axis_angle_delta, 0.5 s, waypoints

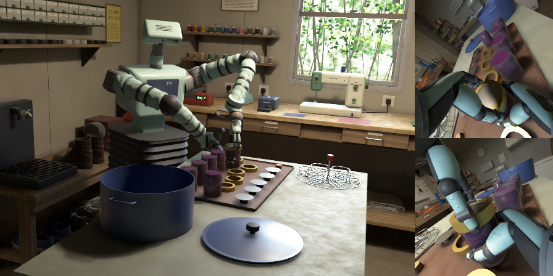R 533 109 44, 80 49 -34, 52 -85 0, 56, tips 14 3 105, 21 70 105, 5 73 105. L 524 107 102, 0 0 -100, -86 50 -1, 65, tips 19 -1 105, 18 -79 105, 3 -78 105. Base. Camera 1898 -1203 571, -75 63 -23, 63 77 5

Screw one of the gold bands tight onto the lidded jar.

right position: -0.1 0.1 0.0; rotation: 0.15 0.08 0.99 1.0; gripper: 6.2; thumb: 0.0 -0.3 0.0; index: 0.0 0.3 0.0; middle: 0.0 0.2 0.0
left position: 0.0 -0.1 0.0; rotation: -0.08 0.17 -0.98 0.7; gripper: 7.2; thumb: 0.1 0.4 0.0; index: 0.0 -0.3 0.0; middle: 0.0 -0.3 0.0
base: 0.0 0.0 0.0
